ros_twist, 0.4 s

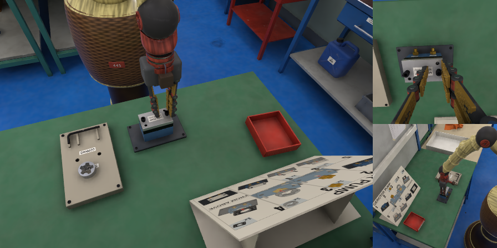R 511 173 100, 1 1 -100, -27 96 1, 29. Base. Camera 953 165 619, -59 11 -80, 11 99 5

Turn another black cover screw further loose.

twist: {linear: {x: -0.004, y: 0.021, z: 0.000}, angular: {x: 0.00, y: 0.00, z: 0.00}}
gripper: {position: 0.026}
cmd_vel: {linear: {x: 0.000, y: 0.000}, angular: {z: -0.003}}
